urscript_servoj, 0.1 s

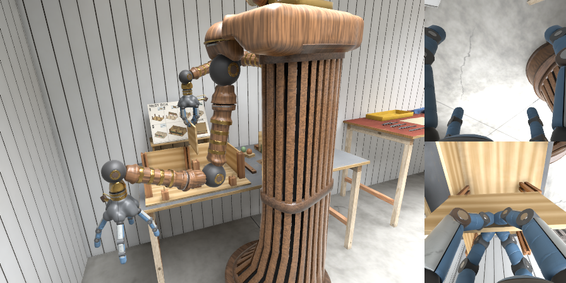R joints 8 99 -102 103 98 -76 -18, 543 143 365, -2 0 -100, -35 94 1, 8, tips 0 -14 177, 11 -3 176, -2 13 177, -14 3 177. L joints 84 6 -4 108 1 -114 73, 160 721 78, 0 0 -100, 89 -45 0, 195, tips 0 110 179, 110 0 179, 0 -110 179, -110 0 179. Torso joints 457. Base. Camera -666 903 683, 76 -58 -30, -62 -78 -7
servoj([0.1470, 1.7342, -1.7734, 1.7983, 1.7089, -1.3329, -0.3169]) # right
rq_move(245) # right
set_thumb([0.000, -0.014, 0.177]) # right
set_index([0.011, -0.003, 0.176]) # right
set_middle([-0.002, 0.013, 0.177]) # right
set_ring([-0.014, 0.003, 0.177]) # right
servoj([1.4714, 0.1067, -0.0653, 1.8790, 0.0093, -1.9810, 1.2682]) # left
rq_move(0) # left
set_thumb([0.000, 0.110, 0.179]) # left
set_index([0.110, 0.000, 0.179]) # left
set_middle([0.000, -0.110, 0.179]) # left
set_ring([-0.110, 0.000, 0.179]) # left
set_torso([0.457])
set_base([0.000, 0.000, 0.0000])

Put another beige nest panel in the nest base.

servoj([0.1204, 1.7205, -1.7761, 1.7653, 1.6992, -1.3273, -0.3319]) # right
rq_move(255) # right
set_thumb([-0.005, 0.015, 0.156]) # right
set_index([-0.022, 0.019, 0.148]) # right
set_middle([0.018, -0.027, 0.142]) # right
set_ring([0.023, -0.019, 0.145]) # right
set_base([0.000, 0.000, 0.0001])
